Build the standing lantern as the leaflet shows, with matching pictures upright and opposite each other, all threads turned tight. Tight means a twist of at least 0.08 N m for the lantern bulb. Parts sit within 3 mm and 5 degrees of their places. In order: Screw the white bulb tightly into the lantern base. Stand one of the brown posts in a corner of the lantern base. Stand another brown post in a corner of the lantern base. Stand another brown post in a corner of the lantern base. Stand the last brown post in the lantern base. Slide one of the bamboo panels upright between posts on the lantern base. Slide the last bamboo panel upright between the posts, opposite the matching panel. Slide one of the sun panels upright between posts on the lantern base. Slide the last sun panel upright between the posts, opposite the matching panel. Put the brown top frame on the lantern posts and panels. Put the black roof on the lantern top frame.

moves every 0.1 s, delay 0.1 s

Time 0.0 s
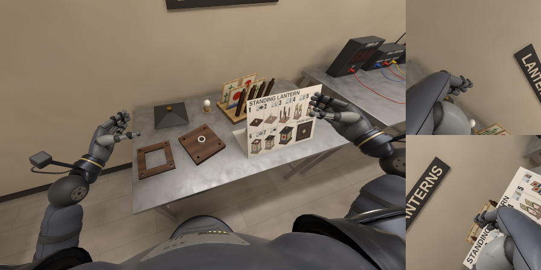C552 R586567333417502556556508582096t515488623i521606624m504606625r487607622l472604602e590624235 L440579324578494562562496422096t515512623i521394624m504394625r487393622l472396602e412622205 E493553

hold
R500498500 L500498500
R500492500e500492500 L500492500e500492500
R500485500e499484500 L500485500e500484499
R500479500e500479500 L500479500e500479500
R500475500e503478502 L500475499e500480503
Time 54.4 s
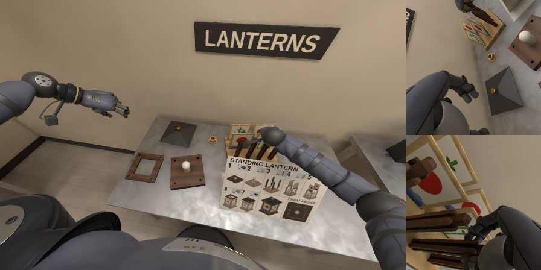C550 R583640356547588501498500600017t515529625i524561626m506561626r490540566l479539559e612593268 L407597359496591542400500491050t515486624i523420625m506421625r490460566l479461560e365548264 E512550

R500499500t501512496i499496498m500496497r500500497l500500498
R500490500t502517495i499495498m500494497
R500480500t501514496i499493498r500500497l501500497
R500476500r500500497
R500479500l501501498
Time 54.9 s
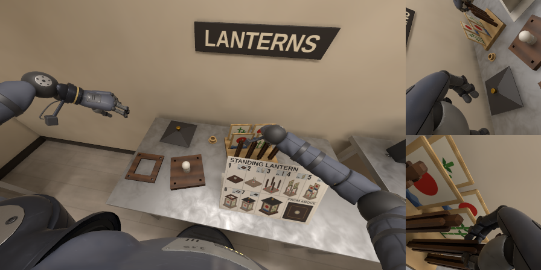C550 R583635356547588501498500600015t515531624i524561625m506561625r490540563l479539557e613591269 L407597359496591542400500491050t515486624i523420625m506421625r490460566l479461560e365548264 E512550

R500487500r500500497l500500498
hold
Rr500500497l500500498
hold
Rl501499500
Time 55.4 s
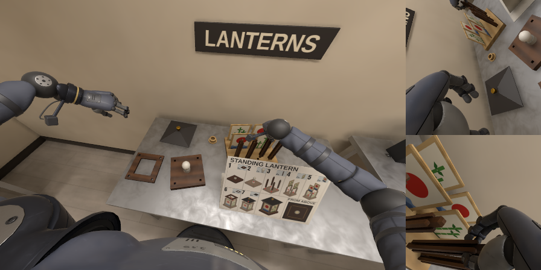C550 R583630356547588501498500600015t515531624i524561625m506561625r491540558l479539553e613590269 L407597359496591542400500491050t515486624i523420625m506421625r490460566l479461560e365548264 E512550

hold
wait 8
R499489495500498500500e506493499
R495477488500495500500e510489496
R486472478500490500500e513489491
R474474471500485500500e513491489
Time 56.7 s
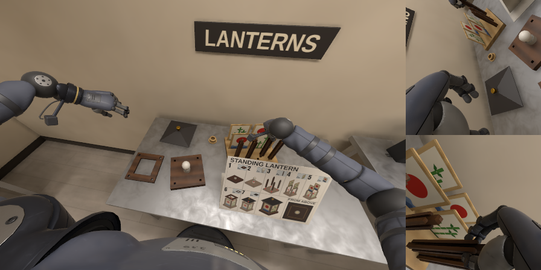C550 R581624352547588503492500600015t515531624i524561625m506561625r491540558l479539554e617587267 L407597359496591542400500491050t515486624i523420625m506421625r490460566l479461560e365548264 E512550

R463482473500482500500
R453489480500481500500
R447496489500480500500
R447500496500481500500
R447502500499481501500
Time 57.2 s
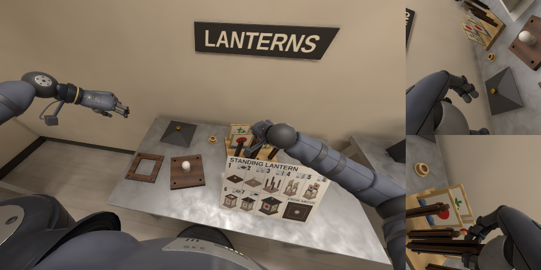C550 R558617342543588520459499591015t515531624i524561625m506561625r491540558l479539554e614588270 L407597359496591542400500491050t515486624i523420625m506421625r490460566l479461560e365548264 E512550

R447503502499481501500e480503521
R448504504500481501500
R448505506501481501500
R448506507500481501500
R448506507500481500500
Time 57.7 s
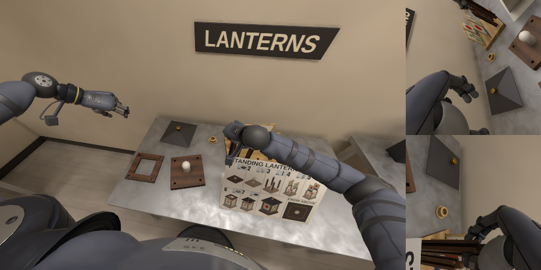C550 R528620344532588533429499571015t515531624i524561625m506561625r491540558l479539554e601590281 L407597359496591542400500491050t515486624i523420625m506421625r490460566l479461560e365548264 E512550

R448506507500481500500
R449506508500481501500
R450507508500481501500e473496518
R449508507501481501500
R449508507500481501500
